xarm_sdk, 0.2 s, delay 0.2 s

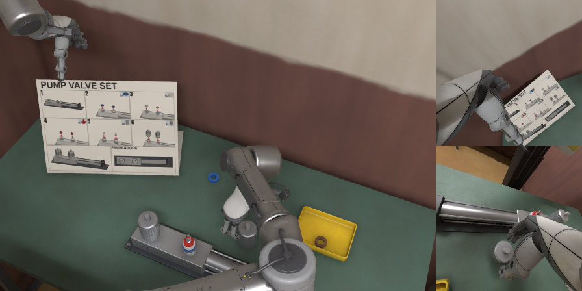R 534 -499 91, 19 -22 -96, -62 73 -29, 64, tips 12 10 134, 25 90 135, 6 90 135, -11 43 71. L 695 -44 480, 0 0 -100, -100 0 0, 104, tips 9 10 133, 25 -112 135, 6 -113 135, -11 -113 131. Camera -149 -529 1227, 64 10 -76, 15 -99 -1
right.set_servo_cartesian([534.5, -499.4, 90.6, -163.3, -0.1, -139.3])
right.set_gripper_position(524)
right.move_thumb(11.9, 10.1, 134.2)
right.move_index(25.5, 90.3, 135.4)
right.move_middle(6.5, 90.3, 135.5)
right.move_ring(-10.8, 43.4, 71.0)
left.set_servo_cartesian([695.0, -44.5, 480.2, 179.9, 0.1, -90.0])
left.set_gripper_position(850)
left.move_thumb(8.8, 9.9, 133.1)
left.move_index(24.9, -112.5, 134.8)
left.move_middle(6.5, -112.6, 135.3)
left.move_ring(-11.4, -113.3, 131.3)

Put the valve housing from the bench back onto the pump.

right.set_servo_cartesian([534.2, -499.7, 57.7, -163.2, -0.1, -139.3])
right.set_gripper_position(510)
right.move_thumb(12.0, 11.3, 134.2)
right.move_index(25.5, 89.2, 135.4)
right.move_ring(-10.8, 43.4, 72.0)
left.set_servo_cartesian([695.0, -44.4, 480.1, 179.9, 0.1, -90.0])
